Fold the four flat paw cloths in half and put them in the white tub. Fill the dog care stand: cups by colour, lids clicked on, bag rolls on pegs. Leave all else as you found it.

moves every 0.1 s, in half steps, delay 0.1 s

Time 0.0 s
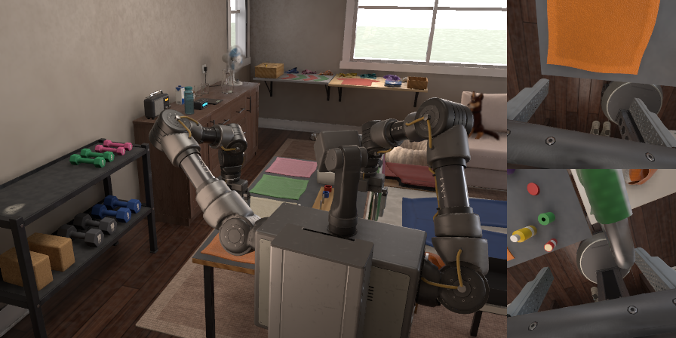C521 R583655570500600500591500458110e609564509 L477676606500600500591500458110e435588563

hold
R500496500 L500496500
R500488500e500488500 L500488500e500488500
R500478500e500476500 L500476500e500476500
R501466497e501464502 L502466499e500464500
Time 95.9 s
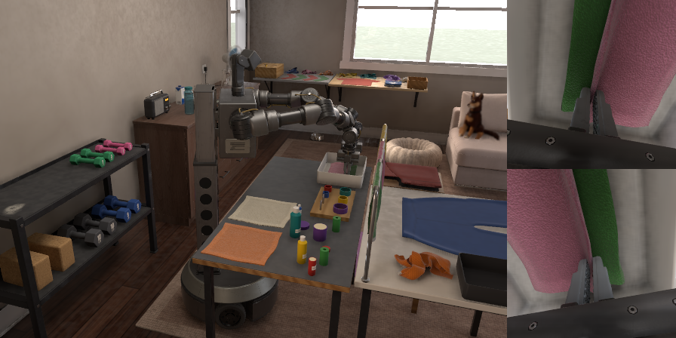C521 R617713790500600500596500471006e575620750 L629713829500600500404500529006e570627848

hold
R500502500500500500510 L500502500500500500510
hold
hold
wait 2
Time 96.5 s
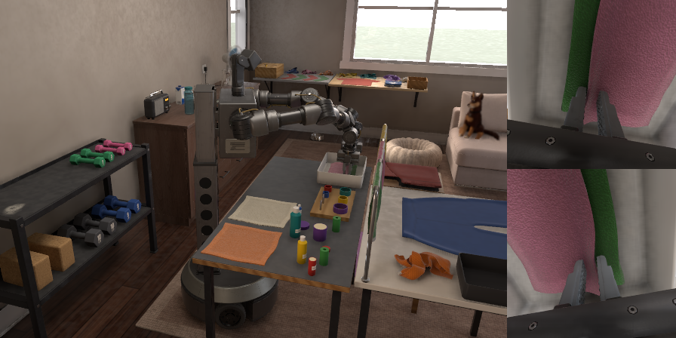C521 R617713790500600500596500471016e575620750 L629713829500600500404500529016e570627848

hold
R500500500500500500510 L500500500500500500510
hold
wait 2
R500502500500500500510 L500502500500500500510
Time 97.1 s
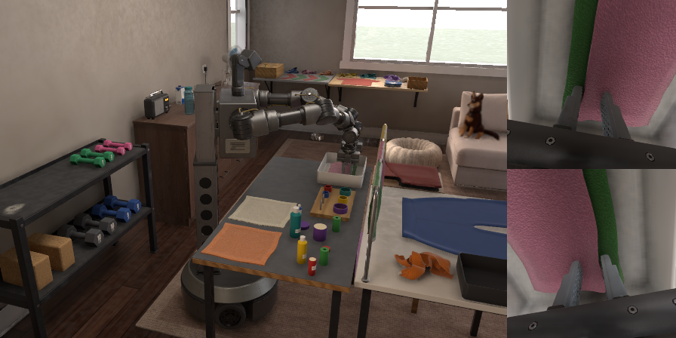C521 R617713790500600500596500471026e575620750 L629713829500600500404500529026e570627848

hold
hold
hold
R498500501500500500509 L500500500500500500509
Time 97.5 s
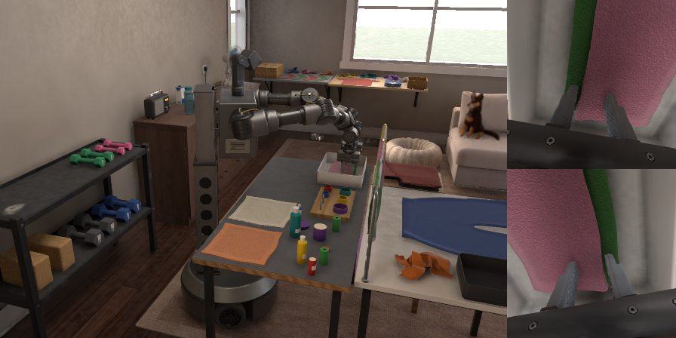C521 R617713790500600500596500471036e575620750 L629713829500600500404500529036e570627848

R498496501 L500496500
R500486500e496474497 L498486501
R500472500 L498472501
R498462501500500500504 L497462499500500500504
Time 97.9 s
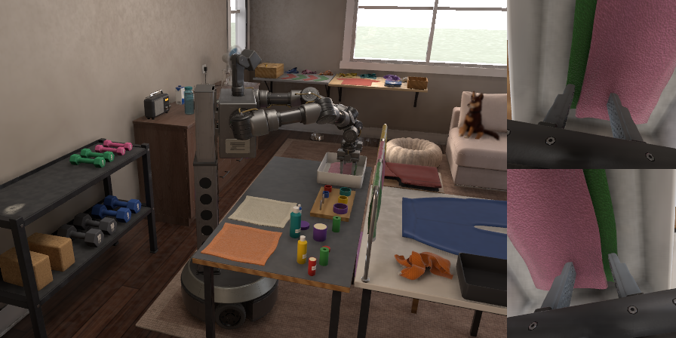C521 R617711790500600500596500471045e575619750 L629711829500600500404500529045e570626848

R496458502 L497458499
R494456501 L494456501
R488452502 L487454505
R476448506 L477448508
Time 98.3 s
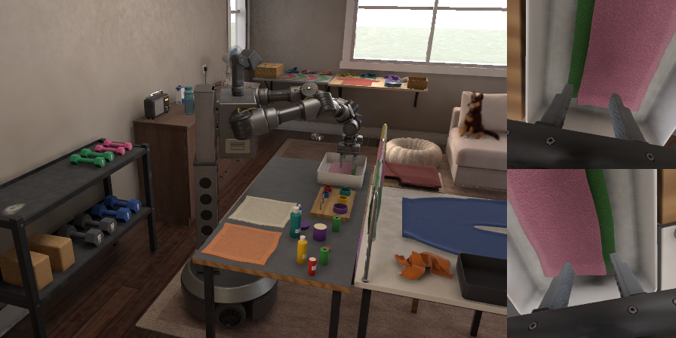C521 R616702791500600500596500471049e574612750 L628702829500600500404500529049e570620849

R465444510 L466442512
R458440514 L458440514
R456440515 L456440515
R461448512 L461448512
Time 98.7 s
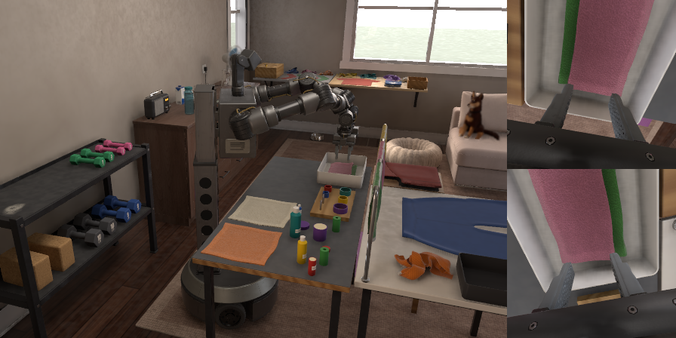C521 R609690793500600500596500471049e572603746 L621690831500600500404500529049e568608859

R471460509e483456493 L469458510
R481474506 L481476506
L490490503
hold
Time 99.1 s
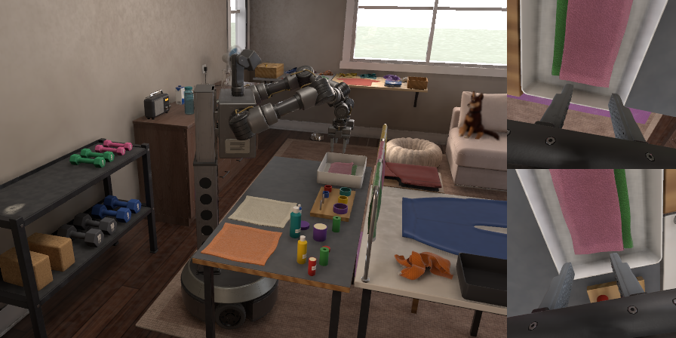C521 R603682795500600500596500471049e570596745 L615682833500600500404500529049e565600867

hold
hold
R492502490500492500500 L482502492500492500500
R484502479500482500500 L459502484500482500500e492482518
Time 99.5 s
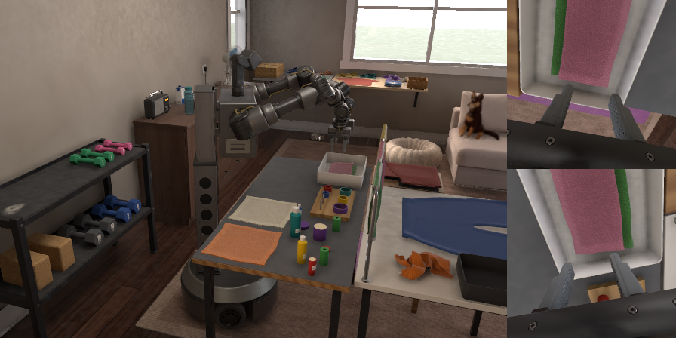C521 R604682795500600500596500471049e569596745 L615682833500600500404500529049e565600867

R476502468500474500500 L439502476500474500500e490480528
R470502462500468500500 L429502470500468500500e487476526
R469502460500464500500 L422502465500466500500e487476518
R470504462500464500500 L421504464500464500500e489480513
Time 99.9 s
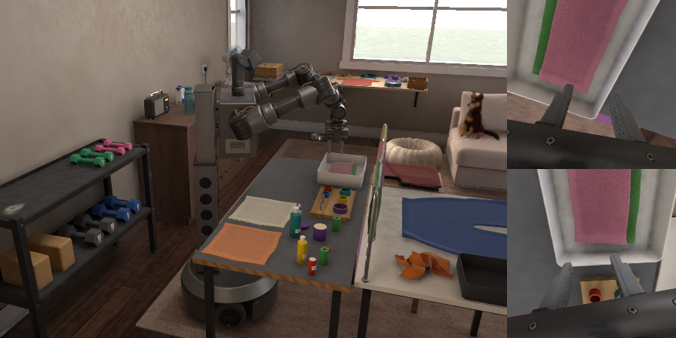C521 R598682788500600500600500490049e569593738 L603682828500600500400500510049e564597872

R471504463500466500500 L421502464498464501500
R469504464500466500500 L422504461498464501500e493484499
R470502466500466500500 L422504461499464503500e492476489
R469502469501466502500 L422502458501466502500e494478481
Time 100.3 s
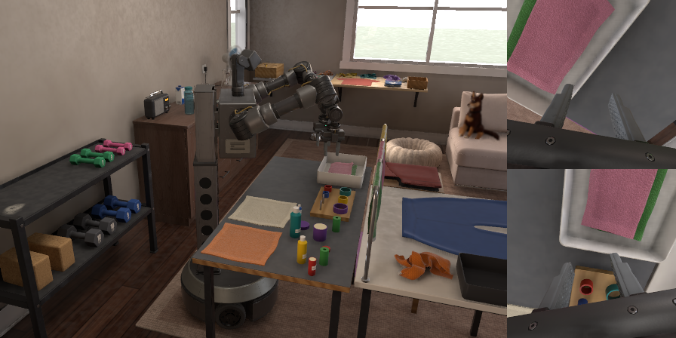C521 R592683781500600500599500515049e568590729 L586683820501600500401501485049e562595874

R469504469501464502500 L421502456500466500500e497488479
R469504472500464500500 L423504455500464500500e500494475
R469504472500464500500 L422504454499464503500e501496468
R468502474500466500500 L422504454499464503500e499492462
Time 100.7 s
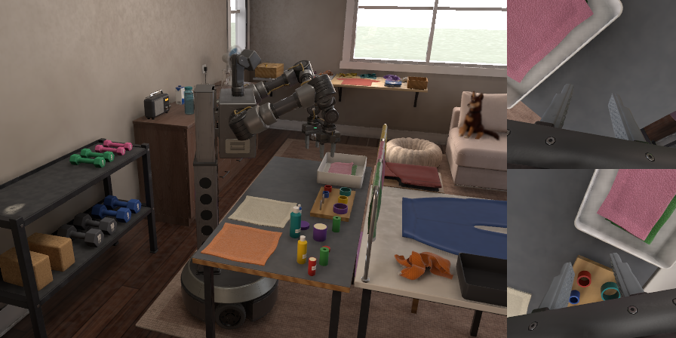C521 R586683775500600500592500540049e567588722 L571683811501600500408501461049e562593869

R466504475500466500500 L424504453498464501500e499494457
R467504477500466500500 L427504451500466500500
R473504483498472501500 L440504457500472500500
R480502488498480501500 L456504469500478500500
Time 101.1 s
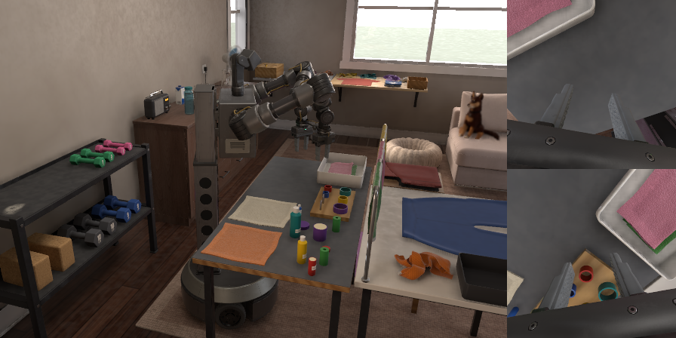C521 R579683770500600500579500561049e565586717 L555683801500600500420500440049e562593859

R490502494500490500500 L478502485
R496502497 L492502498499496503500
hold
hold
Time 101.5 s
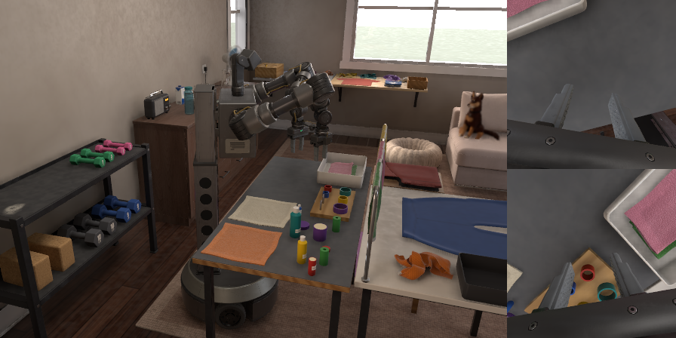C521 R577683768500600500575500566049e564585715 L551683798500600500425500434049e562593854

hold
B500500498
B500500491
B500500481
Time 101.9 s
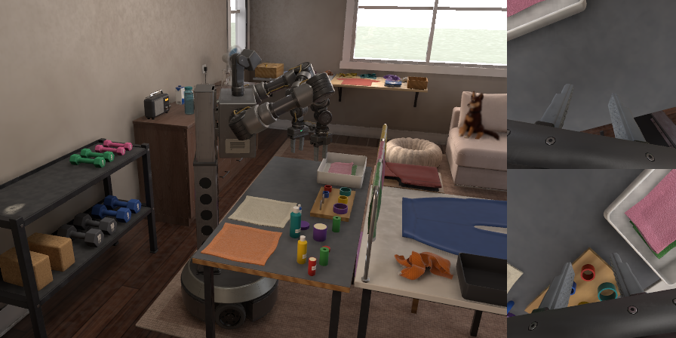C521 R577683768500600500576500565049e564585715 L551683798499600500425500434049e563593855

B500500471
L500502496 B500500462
B500500453
R499502498 B500500446
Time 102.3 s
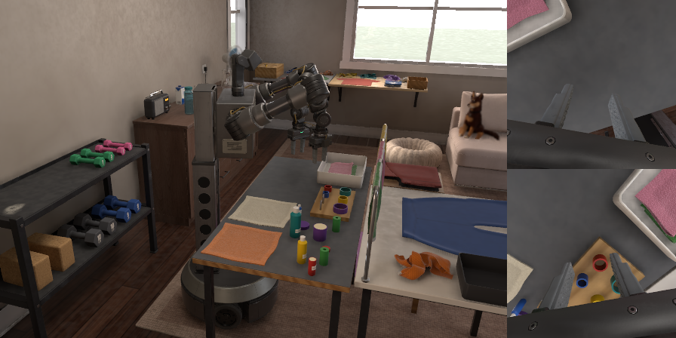C521 R575683757500600500581500558049e558585707 L551683790499600500419499442049e567593847

R499502498 B500500439
B500500432
L499502498 B500500427
R499502498 B500500422
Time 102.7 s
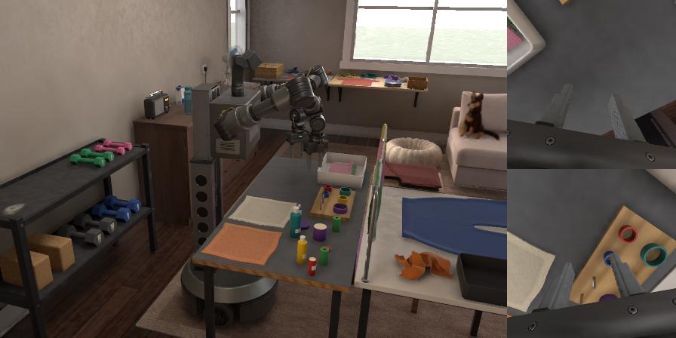C521 R566683737500600500591500542049e541585691 L549683773499600500409499458049e574593827

B500500420
B500500418
B501500418
B501500417
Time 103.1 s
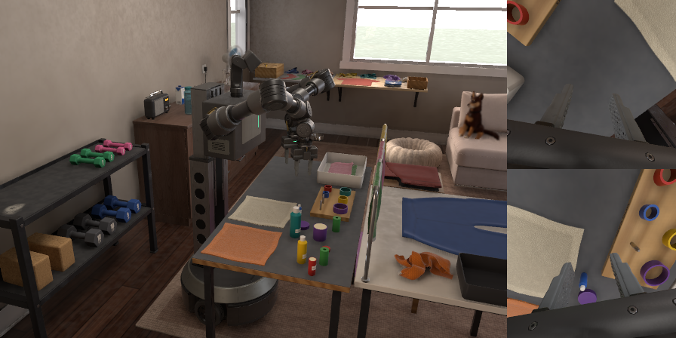C521 R549683714500600500598500519049e514585676 L541683753499600500402500480049e579593800

B500500419
B500500423
B500500427
B500500431
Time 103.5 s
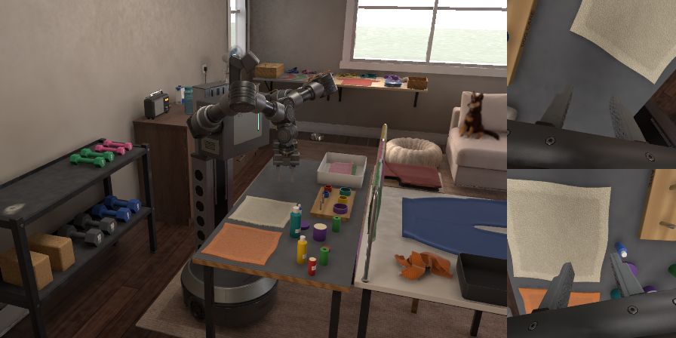C521 R525683694500600500600500493049e478585666 L528683734500600500400500507049e576593765

B500500439
B500500446
R501502502 B500500454
B500500462
